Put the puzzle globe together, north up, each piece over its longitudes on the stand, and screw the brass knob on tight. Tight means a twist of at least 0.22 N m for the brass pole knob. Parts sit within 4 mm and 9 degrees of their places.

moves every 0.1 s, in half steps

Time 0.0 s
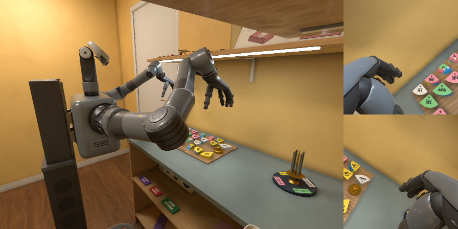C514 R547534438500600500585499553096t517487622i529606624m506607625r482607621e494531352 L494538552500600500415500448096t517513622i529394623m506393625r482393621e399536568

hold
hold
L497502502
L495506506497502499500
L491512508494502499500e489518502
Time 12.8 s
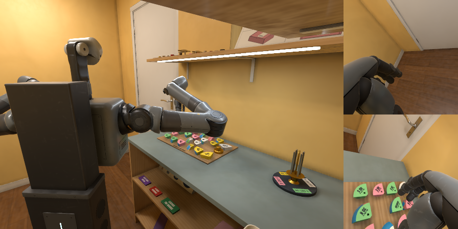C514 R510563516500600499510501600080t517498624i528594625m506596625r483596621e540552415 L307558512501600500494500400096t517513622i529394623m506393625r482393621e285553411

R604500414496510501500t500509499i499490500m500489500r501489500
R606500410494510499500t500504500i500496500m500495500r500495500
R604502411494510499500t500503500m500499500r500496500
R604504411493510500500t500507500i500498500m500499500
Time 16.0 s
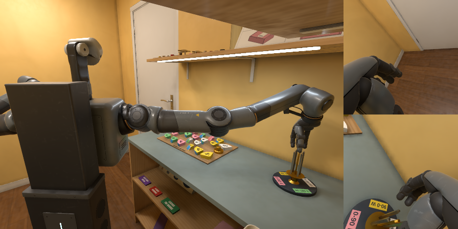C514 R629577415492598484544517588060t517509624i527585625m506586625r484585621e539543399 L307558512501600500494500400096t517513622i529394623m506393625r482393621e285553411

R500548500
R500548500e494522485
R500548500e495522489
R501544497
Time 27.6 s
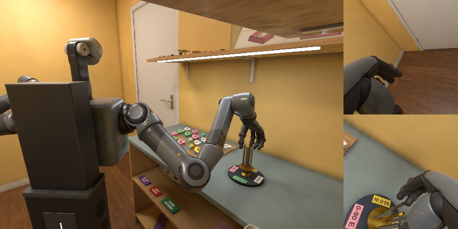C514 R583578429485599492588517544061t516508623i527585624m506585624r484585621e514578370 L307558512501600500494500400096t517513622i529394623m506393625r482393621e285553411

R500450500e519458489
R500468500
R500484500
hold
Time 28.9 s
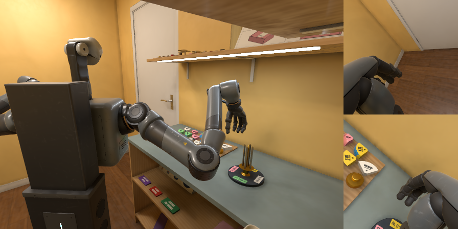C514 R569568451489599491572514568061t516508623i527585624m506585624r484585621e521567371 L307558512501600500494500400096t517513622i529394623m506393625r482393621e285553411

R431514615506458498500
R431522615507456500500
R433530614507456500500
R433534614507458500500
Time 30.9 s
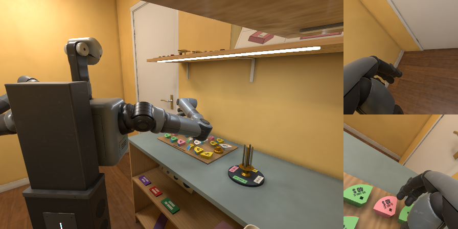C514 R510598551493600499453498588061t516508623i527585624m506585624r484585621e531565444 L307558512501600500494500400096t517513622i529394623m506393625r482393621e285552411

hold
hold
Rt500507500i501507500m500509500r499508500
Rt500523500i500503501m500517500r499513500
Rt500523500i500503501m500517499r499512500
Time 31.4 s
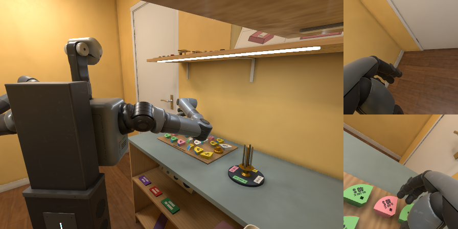C514 R510598551493600499453498588059t516516624i528590625m506594625r483592621e531565444 L307558512501600500494500400096t517513622i529394623m506393625r482393621e285552411

Rt501520500i500502501m500517498r499509500
Ri500504501m500517497r499507500
Rt500505500i500505500m500517496
Ri501506500m500517494
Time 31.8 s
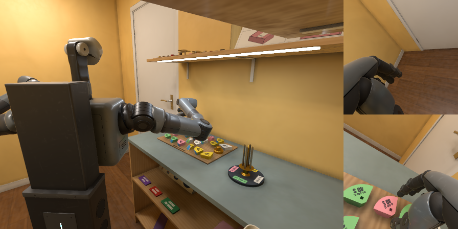C514 R510598551493600499453498588053t517535624i528594626m506616622r482603621e531565444 L307558512501600500494500400096t517513622i529394623m506393625r482393621e285552411

Ri501506499m500516493
Ri501506499m500516492
Rm500512493
Rm500509495
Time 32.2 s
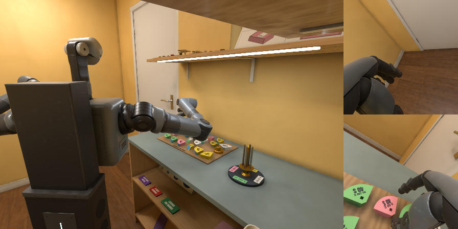C514 R510598551493600499453498588067t517535624i529602625m506636613r482603621e531565444 L307558512501600500494500400096t517513622i529394623m506393625r482393621e285552411

Rm500506497
R498502501m500505498
R492510503m500505497
R484520501m500505497
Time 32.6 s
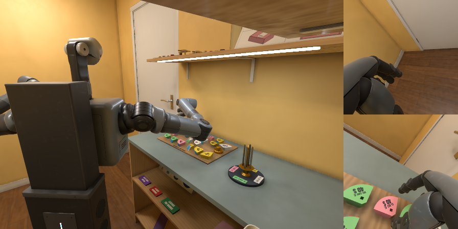C514 R510599551493600499453498588071t517536624i529602625m506644609r482603621e531566444 L307558512501600500494500400096t517513622i529394623m506393625r482393621e285552411

R475536503500498500500m500505496
R471546503m500505497
R478546503m500504496
R489540502m500504497
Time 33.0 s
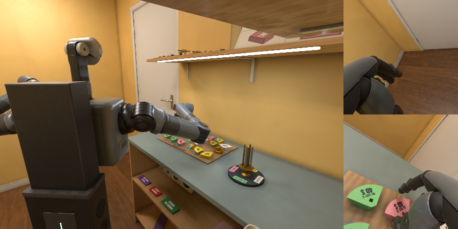C514 R504607552493600498453498588074t517536624i529602625m506650604r482603621e529570444 L307558512501600500494500400096t517513622i529394623m506393625r482393621e285552411

R496528501
R500518500m500501499
R502508499
Rm500500499
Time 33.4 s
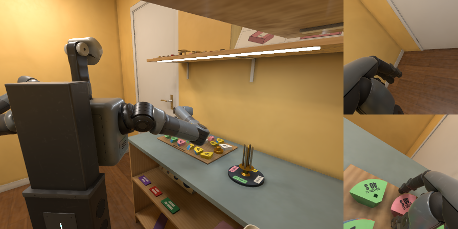C514 R504612552493600498453498588075t517536624i529602625m506652602r482603621e528572444 L307558512501600500494500400096t517513622i529394623m506393625r482393621e285552411

hold
hold
R500500500t501509498i500501499r501494500
Rr501492500
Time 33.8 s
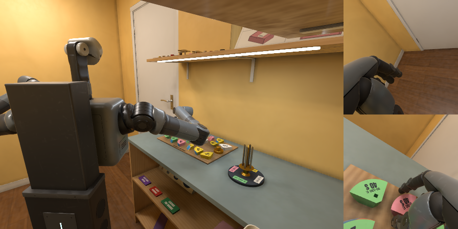C514 R504612552493600498453498588071t517540623i529602625m506653601r483600621e528572444 L307558512501600500494500400096t517513622i529394623m506393625r482393621e285552411

Rt501507498i500499499r501492500
Ri500495500r500495500
Ri499493501
Ri499493501
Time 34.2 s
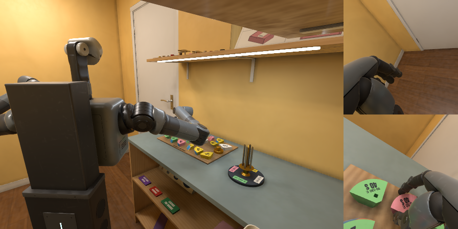C514 R504612552493600498453498588064t518544622i528597625m506653601r483593621e528572444 L307558512501600500494500400096t517513622i529394623m506393625r482393621e285552411

hold
Ri499493500
Rt501501500i499493500
Rt501503500i499493500r500499500
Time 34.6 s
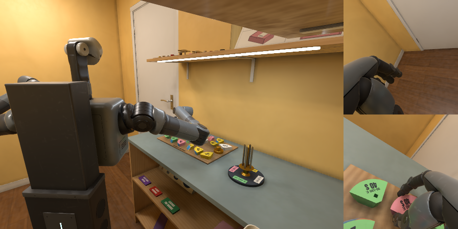C514 R504612552493600498453498588063t518542622i528591625m506653601r483593621e528572444 L307558512501600500494500400096t517513622i529394623m506393625r482393621e285552411

Rt502507497r500499499
Rt503509496i500496500
Rt502506497i500498501
R500494500
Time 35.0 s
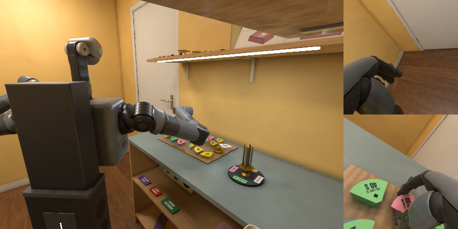C514 R504612552493600498453498588061t519545621i528592625m506653601r483593620e528572444 L307558512501600500494500400096t517513622i529394623m506393625r482393621e285552411

R500488500
R500478500
R500470500
R500466500
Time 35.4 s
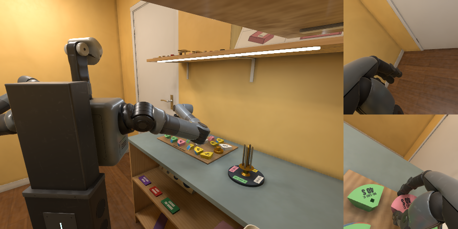C514 R504607552493600499453498588061t519545621i528592625m506653601r483593620e529570444 L307558512501600500494500400096t517513622i529394623m506393625r482393621e285552411

R500468500
R500476500
R500484500
R500492500
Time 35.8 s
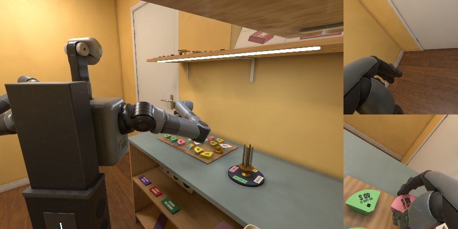C514 R504602552493600499453498588061t519545621i528592625m506653601r483593620e529568445 L307558512501600500494500400096t517513622i529394623m506393625r482393621e285552411

hold
R500500500500498500500
hold
hold
hold
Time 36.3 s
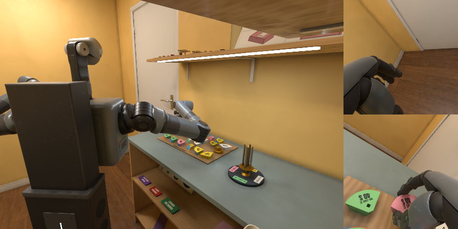C514 R504602552493600498452498588061t519545621i528592625m506653601r483593620e529568445 L307558512501600500494500400096t517513622i529394623m506393625r482393621e285552411

R500494500 L500494500
R500482500e502480499 L500482500e500482500
R500468500e502464496 L500468500e502468499
R501458497e501458497 L499460498e500458500
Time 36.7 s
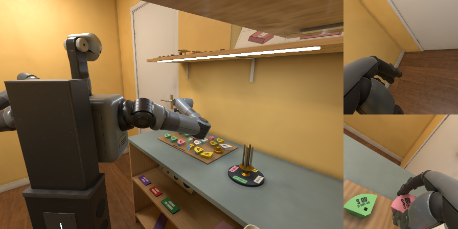C514 R504597552493600499452498588061t519545621i528592625m506653601r483593620e530564445 L307553513501600500494500400096t517513622i529394623m506393625r482393621e285549411

R501452497e502456499 L499452498e499456503
R500448500e501456502 L500448500e498456504
R498458501e500460500 L501458502e499460503
R500464500e499462498 L500464500e500462500
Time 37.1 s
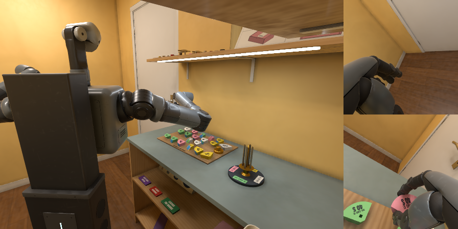C514 R504586552493600498452498588061t519545621i528592625m506653601r483593620e530554445 L307543513501600500494500400096t517513622i529394623m506393625r482393621e285539412

R500460500e500460500 L500458500e500460500
R500460500e500460500 L502458499e500460500
R500460500e500460500 L502462499e500460500
R500460500e501460497 L500462500e501460497
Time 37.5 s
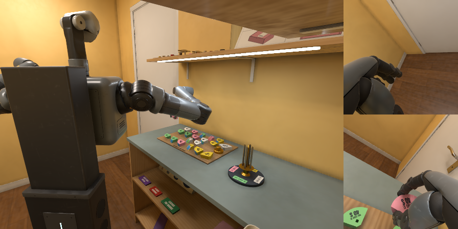C514 R504577552493600498452498588061t519545621i528592625m506653601r483593620e530546445 L307534512501600500494500400096t517513622i529394623m506393625r482393621e285530412

R500460500e501460497 L500460500e500460500
R500462500e499462498 L499462498e500462500
R500460500e500460500 L499460498e500460500
R500460500e502460499 L500460500e500460500
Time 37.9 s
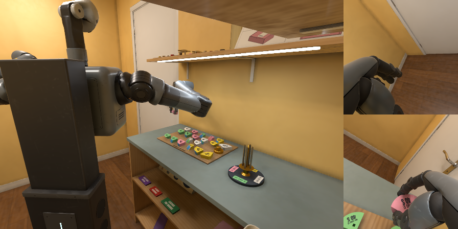C514 R504568552493600499452498588061t519545621i528592625m506653601r483593620e530537445 L307525512501600500494500400096t517513622i529394623m506393625r482393621e285521412

R499464498e501464497 L500464500e500462500
R499466498e499466498 L500466500e502464499
R500470500e499464498 L500472500e502464496
R500482500e499474498 L500482500e501476494
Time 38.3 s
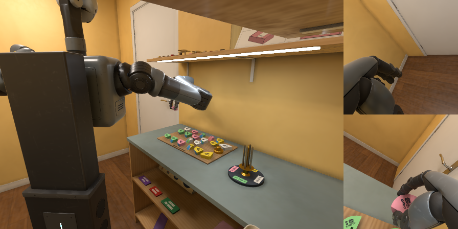C514 R504562552493600499452498588061t519545621i528592625m506653601r483593620e530528445 L307518512501600500494500400096t517513622i529394623m506393625r482393621e285513411

hold
hold
hold
hold
hold
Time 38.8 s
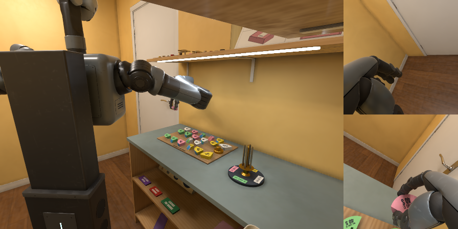C514 R504562552493600498452498588061t519545621i528592625m506653601r483593620e530527445 L307518513501600500494500400096t517513622i529394623m506393625r482393621e285512411

R510500486500502500500
R519502468500506500500
R534504440500510500500
R549506415500512500500
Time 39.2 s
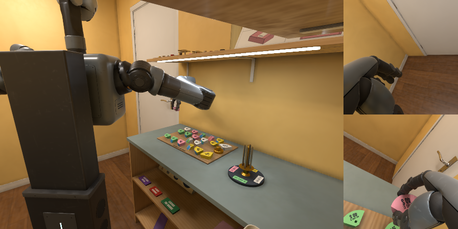C514 R508562545493600499456498590061t519545621i528592625m506653601r483593620e533526437 L307518513501600500494500400096t517513622i529394623m506393625r482393621e285512411

R559510396498516501500
R566510384498518501500
R568510380497518499500e506476372
R566510381497518499500e490496376
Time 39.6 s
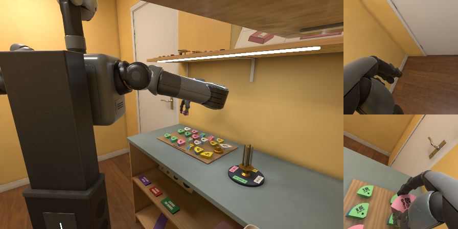C514 R522564521493600500468498595061t519545621i528592625m506653601r483593620e538521409 L307518512501600500494500400096t517513622i529394623m506393625r482393621e285512411

R568512380497518499500
R570512379497518499500
R571510378497518499500
R571512378497518499500
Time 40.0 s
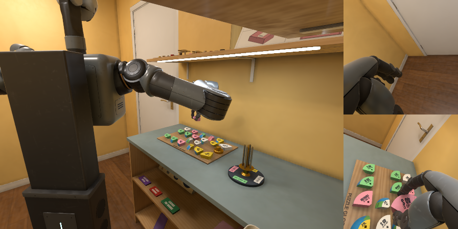C514 R537567495493600500481499598061t519545621i528592625m506653601r483593620e530524384 L307518512501600500494500400096t517513622i529394623m506393625r482393621e285512411

R571512378497518499500
R571512378497518499500
R572510380497518499500e438522438
R571510378496520501500e433546456
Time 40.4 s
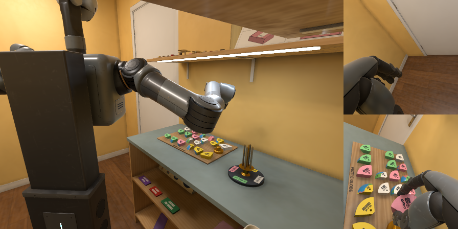C514 R553569468494600500495499600061t519545621i528592625m506653601r483593620e517528366 L307518512501600500494500400096t517513622i529394623m506393625r482393621e285512411

R571510378496520501500e438546470
R570506379498518501500e448538480
R568506383498518501500e459528487
R561508395498516501500e473514489
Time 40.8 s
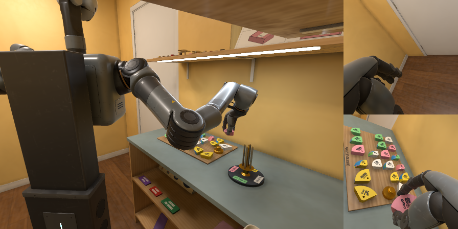C514 R568570442494600500509501600061t519545621i528592625m506653601r483593620e505536361 L307518512501600500494500400096t517513622i529394623m506393625r482393621e285512411

R545510421498512501500
R530512445498508501500
R517510471497504499500
R506506491
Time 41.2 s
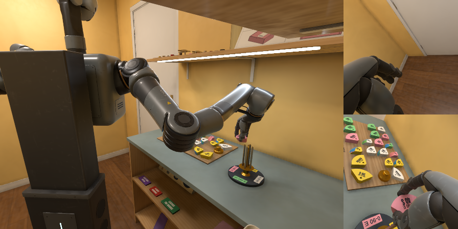C514 R576572429493600500516501599061t519545621i528592625m506653601r483593620e503536359 L307518512501600500494500400096t517513622i529394623m506393625r482393621e285512411

hold
R500502500
hold
hold
R502504499501498497500
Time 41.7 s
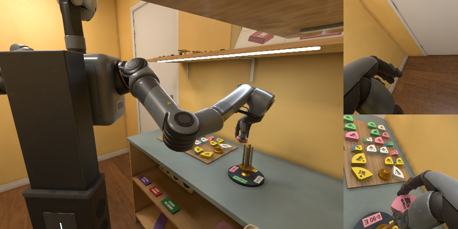C514 R576572429494600499516502599061t519545621i528592625m506653601r483593620e503536359 L307518512501600500494500400096t517513622i529394623m506393625r482393621e285512411

R502506496499494496500
R501508494499492496500
R502510496499492496500
R501512497
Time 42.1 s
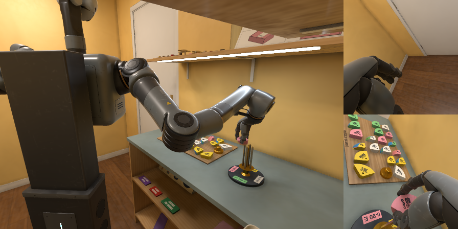C514 R576574428497600499510502599061t519545621i528592625m506653601r483593620e503536359 L307518512501600500494500400096t517513622i529394623m506393625r482393621e285512411

R500512500
R500514500
R500520500
R500534500
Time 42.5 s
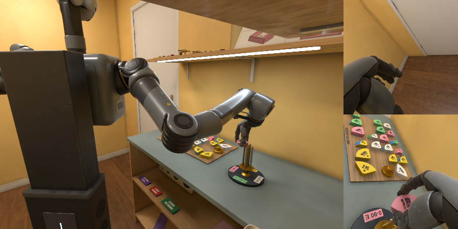C514 R576578428497600498510502599061t519545621i528592625m506653601r483593620e502537360 L307518512501600500494500400096t517513622i529394623m506393625r482393621e285512411

R500546500
R500552500
R500552500
R500544500
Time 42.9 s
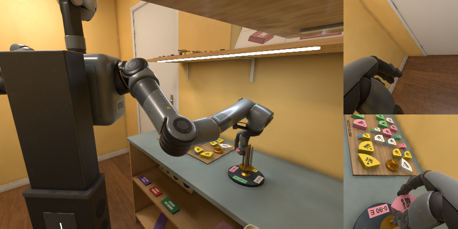C514 R576589428497600498510502599061t519545621i528592625m506653601r483593620e501541362 L307518512501600500494500400096t517513622i529394623m506393625r482393621e285512411

R500534500
R500522500
R500512500
hold
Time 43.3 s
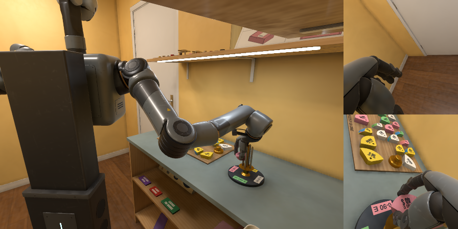C514 R576594428497600498510502599061t519545621i528592625m506653601r483593620e500542363 L307518512501600500494500400096t517513622i529394623m506393625r482393621e285512411

hold
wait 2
Rt497490502i500503500r499507500
Rt495483503i500498501r499509500
Rt494477503i499494502r499511499
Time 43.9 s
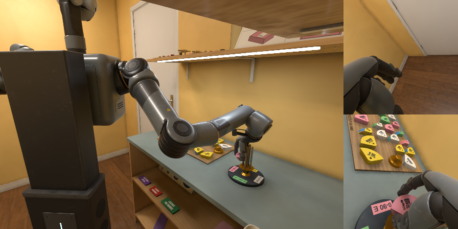C514 R576594428497600498510502599069t517537623i528594625m506653601r483599620e500543363 L307518512501600500494500400096t517513622i529394623m506393625r482393621e285512411

Rt498493501i500498501r499507499
Rt502505500i500500501r500502500
Rt503510499i500504500r500498501
Rt502508499i501506499
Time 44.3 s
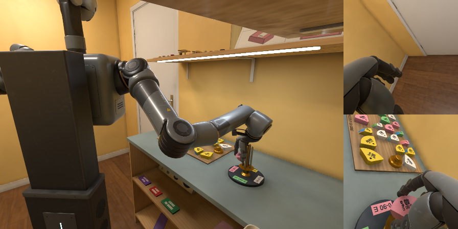C514 R576594428497600498510502599074t516533624i528594627m506653601r482604620e500543363 L307518512501600500494500400096t517513622i529394623m506393625r482393621e285512411

Ri501510497
Ri501508498
Ri500504499
Rt500499500
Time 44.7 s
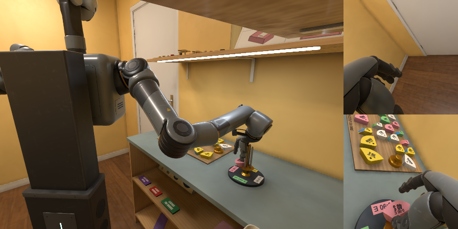C514 R576594428497600498510502599075t517536623i529602624m506653601r482602621e500543363 L307518512501600500494500400096t517513622i529394623m506393625r482393621e285512411

Ri500498500
R500498500r500501500
R500490500
R500476500
R500456500i500500501
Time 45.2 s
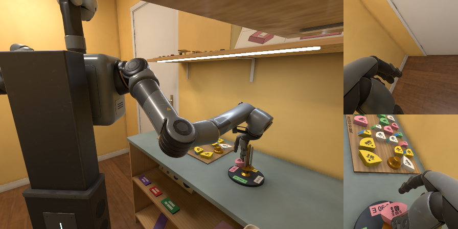C514 R577590428497600498510502599075t517536623i529601624m506653601r482603621e500542362 L307518512501600500494500400096t517513622i529394623m506393625r482393621e285512411

R498438501
R499424506
R500420514500496500500
R499434537500490500500i500501500
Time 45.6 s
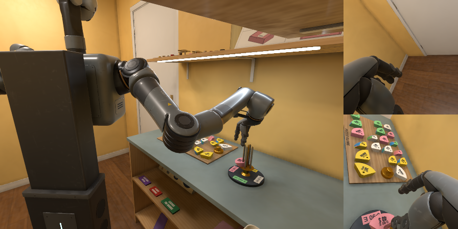C514 R576574430498600498508502600075t517536623i529601625m506653601r482603621e503537360 L307518512501600500494500400096t517513622i529394623m506393625r482393621e285512411

R498454567501484502500
R497474602502478503500
R496494622502472503500i500502499
R496514629501470502500
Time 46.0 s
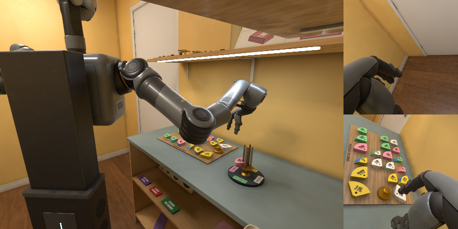C514 R575570453496600499489501599074t517536623i528600625m506653601r482603621e515536370 L307518512501600500494500400096t517513622i529394623m506393625r482393621e285512411

R495532627501472502500
R495552620504474502500i500504499e550504587
R495570613504474502500
R494582608503474501500
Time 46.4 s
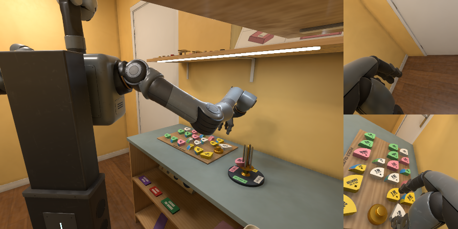C514 R574582479494600499469499595075t517536623i529603625m506653601r482603621e527536390 L307518512501600500494500400096t517513622i529394623m506393625r482393621e285512411

R496586607503476501500i500501500
R496580597501478502500i500499500
R497570584501482502500
R496550561503488501500i500499500
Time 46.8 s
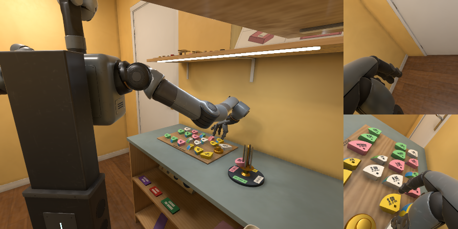C514 R573599499492600498455498589075t517536623i529602625m506653601r482603621e530539415 L307518513501600500494500400096t517513622i529394623m506393625r482393621e285512411

R496530537502492499500
R499514516502496499500
hold
R499502498
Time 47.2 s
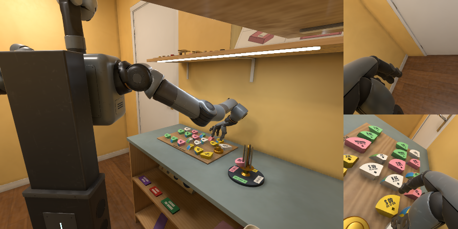C514 R573601503493600499453498588075t517536623i529601625m506653601r482603621e529540423 L307518512501600500494500400096t517513622i529394623m506393625r482393621e285512411

hold
hold
hold
R491508501
R481516501
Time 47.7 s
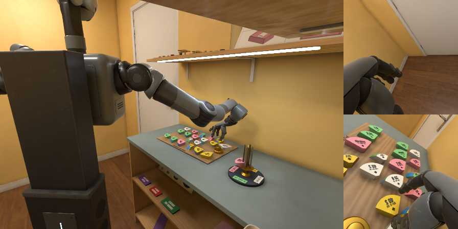C514 R572602503493600499453498588075t517536623i529601625m506653601r482603621e529540422 L307518512501600500494500400096t517513622i529394623m506393625r482393621e285512411

R475526503
R473532504
R481536501
R491532501
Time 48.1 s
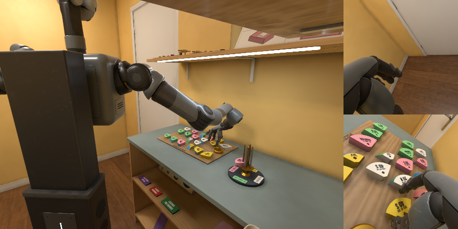C514 R567609503493600499453498588075t517536623i529601625m506653601r482603621e527544420 L307518512501600500494500400096t517513622i529394623m506393625r482393621e285512411

R498522501
R500516500
hold
hold
